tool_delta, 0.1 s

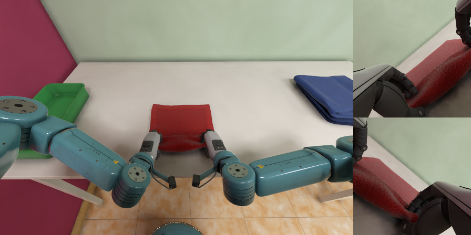R 104 472 258, -9 93 37, 0 -37 93, 16, tips 16 35 121, 21 64 124, 4 69 124. L -67 471 253, 9 93 37, 0 37 -93, 28, tips 15 -27 123, 21 -69 125, 4 -72 125. Base. Head 0 50. Camera 1292, 0 77 64, 100 0 0

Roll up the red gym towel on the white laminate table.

R500502502495500500484t500505499i500495499m500496499 L500498503505500500483t501488497i499509498m500506499 B500500500
